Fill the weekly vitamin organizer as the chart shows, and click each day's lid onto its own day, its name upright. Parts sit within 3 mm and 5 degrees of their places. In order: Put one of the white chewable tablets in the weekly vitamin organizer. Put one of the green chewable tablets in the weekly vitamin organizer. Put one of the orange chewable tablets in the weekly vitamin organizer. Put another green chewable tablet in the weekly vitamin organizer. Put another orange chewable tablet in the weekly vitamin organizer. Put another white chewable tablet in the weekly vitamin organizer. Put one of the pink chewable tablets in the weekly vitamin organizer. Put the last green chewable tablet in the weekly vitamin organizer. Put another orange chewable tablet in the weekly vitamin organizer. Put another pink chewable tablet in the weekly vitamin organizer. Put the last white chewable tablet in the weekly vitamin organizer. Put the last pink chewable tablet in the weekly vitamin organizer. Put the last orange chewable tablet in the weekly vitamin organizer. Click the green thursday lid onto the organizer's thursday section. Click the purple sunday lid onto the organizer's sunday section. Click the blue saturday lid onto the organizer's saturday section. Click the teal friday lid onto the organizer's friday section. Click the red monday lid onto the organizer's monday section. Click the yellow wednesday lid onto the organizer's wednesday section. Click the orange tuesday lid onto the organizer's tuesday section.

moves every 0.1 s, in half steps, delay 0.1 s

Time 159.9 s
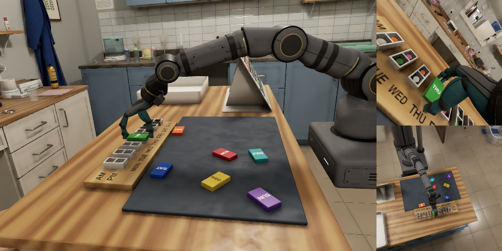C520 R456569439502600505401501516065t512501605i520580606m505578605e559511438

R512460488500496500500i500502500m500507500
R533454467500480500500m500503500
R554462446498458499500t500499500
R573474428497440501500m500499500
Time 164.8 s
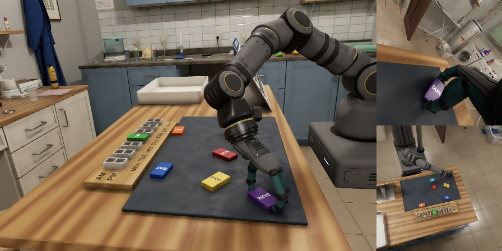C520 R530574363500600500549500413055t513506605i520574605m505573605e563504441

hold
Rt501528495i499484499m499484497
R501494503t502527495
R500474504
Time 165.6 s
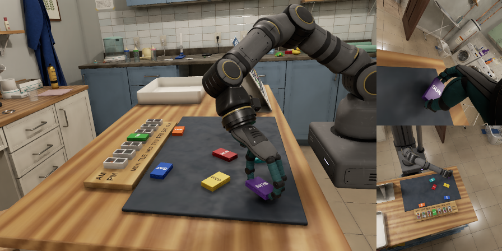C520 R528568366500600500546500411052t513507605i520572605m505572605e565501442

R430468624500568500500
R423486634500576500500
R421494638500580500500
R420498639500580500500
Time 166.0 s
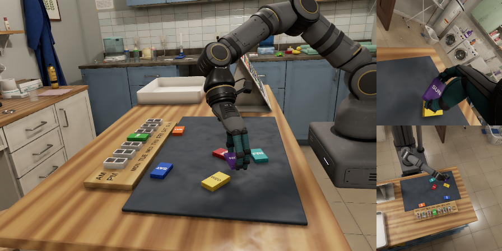C520 R517562384500600500513500401052t513507605i520572605m505572605e571494452

R420498639500580500500
R421498638500580500500
R421500638502582501500
R419500637502582501500
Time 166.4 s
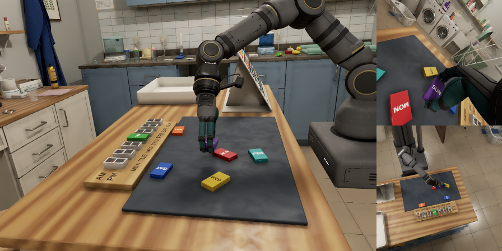C520 R504562407500600500466500406052t513507605i520572605m505572605e579490460

R419500637502582501500
R419498637500580500500
R420498639500580500500
R420498639500580500500
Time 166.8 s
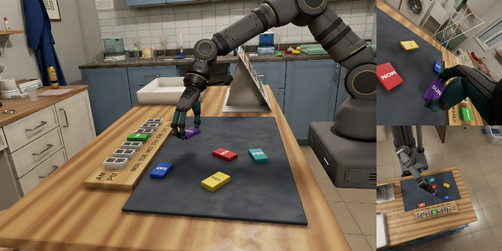C520 R493562425501600500433500425052t513507605i520572605m505572605e580489461

R421498638502582501500
R419500637501582503500
R420500635501582503500
R419498637501580503500
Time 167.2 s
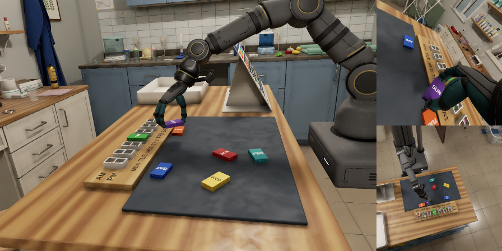C520 R479562449501600499406500465052t513507605i520572605m505572605e577491460

R421500633502580501500
R424502626502576501500
R432510614504568502500
R447520586504548502500
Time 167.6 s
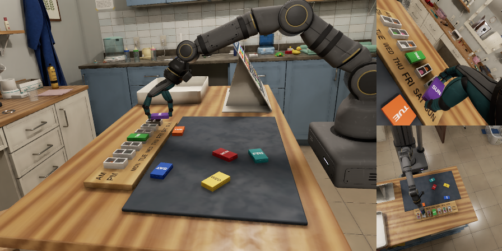C520 R469563467501600499400501501052t513507605i520572605m505572605e571496458

R463530560
R479528532
hold
hold
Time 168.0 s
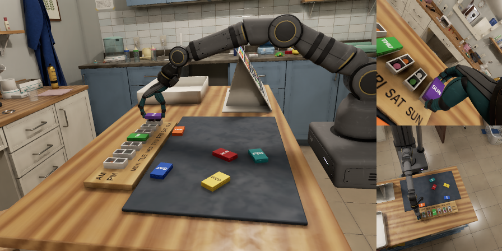C520 R463567476500600500401500517052t513507605i520572605m505572605e565505457

hold
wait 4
R502502501498500499500
R503504499499500497500
R502508501t501528495
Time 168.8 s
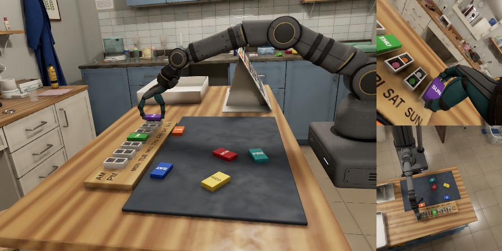C520 R463567477500600500401500517052t513507605i520572605m505572605e564506458

R500510500
R500512500
R500514500
R500514500
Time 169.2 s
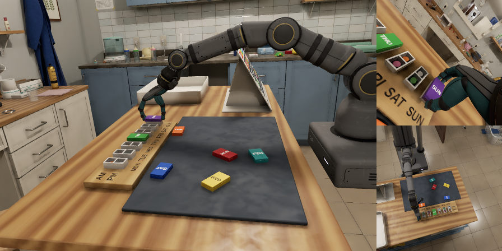C520 R463569476501600500401501517052t513507605i520572605m505572605e564506458

R500514500
R502514501
R502516501
hold
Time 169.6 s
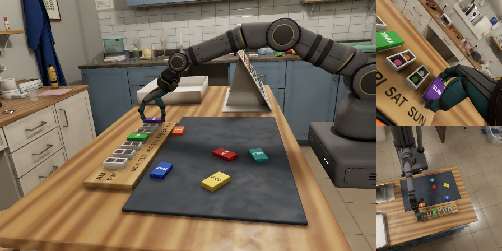C520 R463570476501600500401501517052t513507605i520572605m505572605e563507458

hold
R502504501
R502496501
R502494501
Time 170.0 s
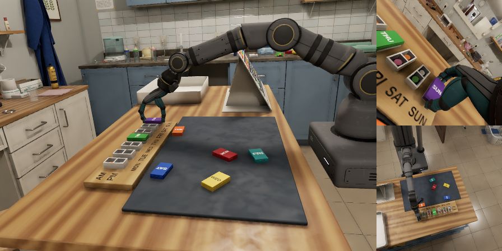C520 R463571476501600500401501517052t513507605i520572605m505572605e563507458

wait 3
Rt501522497i499489499m500489498
Rt500507500i500496500m500496500
Rt500499500i500501500m500501500
Rt500499500i500501500m500501500
Rt500498500i500502500m500501500
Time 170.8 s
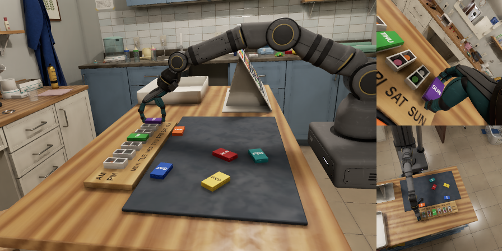C520 R463570476501600500401501517056t513506605i520574605m505574605e563507458

Rt500498500i500502500m500502500
Rt500494500i500505500m500504500
Rt500495500i500504500m500505500
Rt500497500i500501500m500502500
Rm500499500
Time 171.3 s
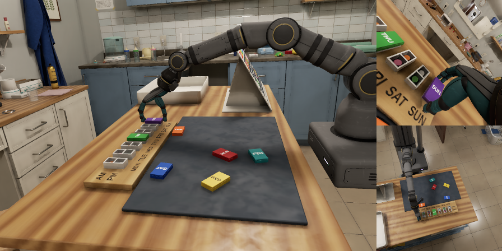C520 R463570476501600500401501517066t513501605i520579605m505579605e564506458

Rt500501500i500498500
Rm500499500
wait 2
R501478494t500494500i500507500m500506500
R502458481500496500500
R509450447500480500500i500505500
R517456411500458500500
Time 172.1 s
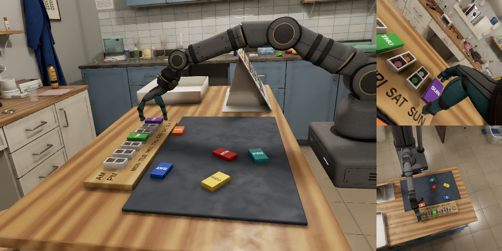C520 R463568475501600500401501516073t512497605i520583605m505581605e564506457

R522472380500440500500m500501500
R526484362500428500500
R527492352497422501500
R528496348497420501500
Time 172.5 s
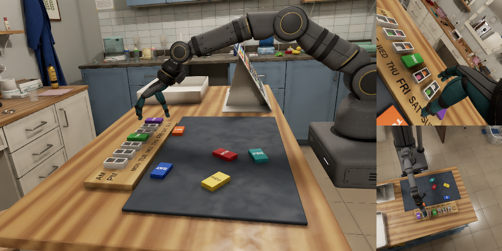C520 R466563460501600501400501491076t512495605i520584605m505583605e567500456

R528498348497420501500
R528498348498420499500
R528498348498420499500
R528498348497420501500
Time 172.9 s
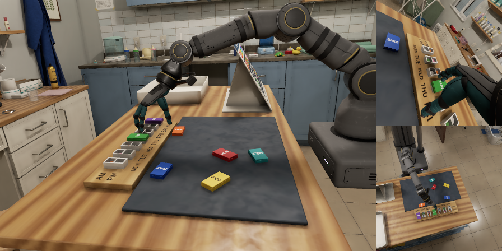C520 R470562437501600501413501451076t512495605i520584605m505583605e568499456

R528498348497420501500
R529500351497422501500
R527510360498428499500
R525522375498436499500
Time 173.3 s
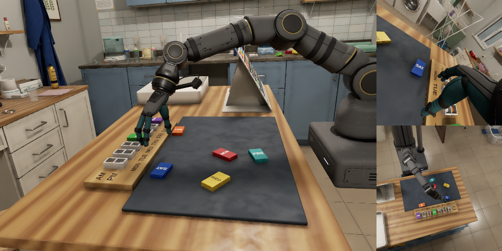C520 R474562414500600500440500420076t512495605i520584605m505583605e563505451

R519536407500454500500
R513544438
R508536468
hold
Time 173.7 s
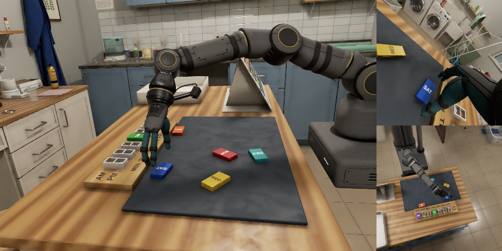C520 R477567397500600500465500406076t512495605i520584605m505583605e558513444

hold
hold
hold
hold
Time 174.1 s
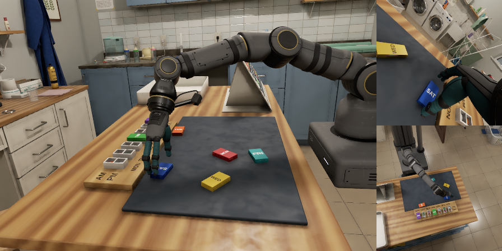C520 R478569395500600500467500406076t512495605i520584605m505583605e558514443

R500510504498498499500t500504500i500495500m500495500
R500520504
R500526504
R500524504499498502500t500503500i500496500m500495500
R501518503t500503500i500496500m500495500
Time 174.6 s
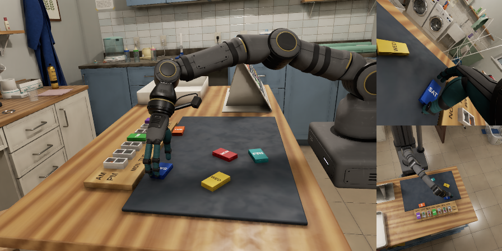C520 R478572395501600500468500405067t513499605i520579605m505579605e557515444

Rt500503500i500496500m500495500
R502504501500500500500t500503500i500496500m500495500
Rt500503500i500496500m500495500
Rt500503500i500496500m500495500
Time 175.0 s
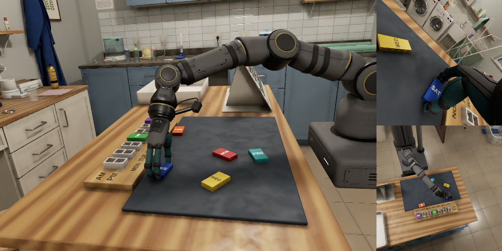C520 R478574396500600500468500405059t513502605i520574605m505573605e557516444

Rt500500499i500496500m500499500
Rt500498500i500496500m500501500
Rt500505500i500498500m500497499
Rt501517500i500494500m500492499
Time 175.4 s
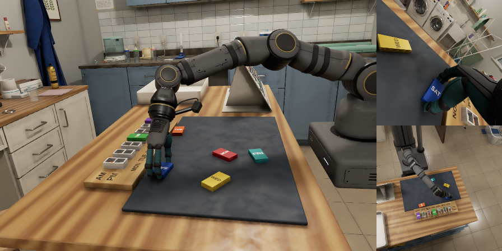C520 R478574395500600500468500405057t513502604i520571605m505571606e557516444

Rt502528497i499490499m500487497
Rt502529496i499488498m500487497
Rt501529496i499486498m500485497
Ri499485498m500484497
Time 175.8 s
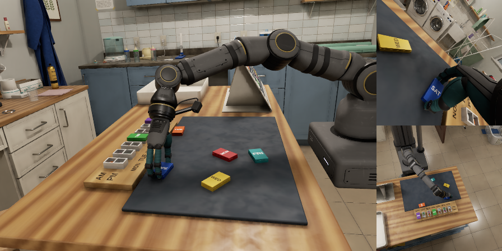C520 R478574395500600500468500405053t513505605i520570605m505570605e557516444

hold
hold
R500474504
R496450514500504500500
